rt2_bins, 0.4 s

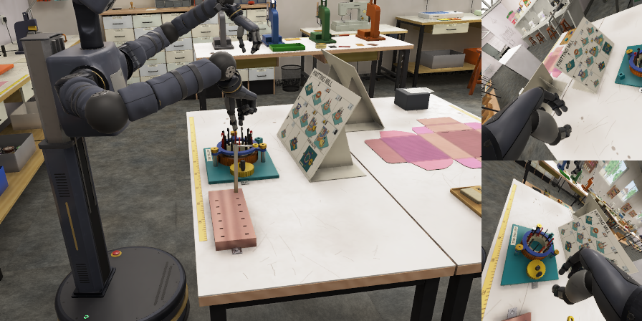R 522 -217 208, 1 2 -100, 40 92 2, 12, tips 15 28 125, 15 66 126, 6 44 74, -9 40 66, -21 39 59. L 550 375 317, 0 0 -100, -91 42 0, 25, tips 15 -27 124, 24 -67 126, 6 -67 125, -10 -40 66, -22 -39 59. Base. Camera 576 -1403 629, -4 91 -41, 100 3 -3

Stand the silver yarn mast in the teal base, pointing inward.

0 124 72 128 133 125 216 222 128 128 128 128 128 128 128 128 128 128 128 128 128 128 128 128 128 128 128 128 128 187 128 128 128 128 128 128 128 128 128 128 128 128 128 128 128 128 128 128
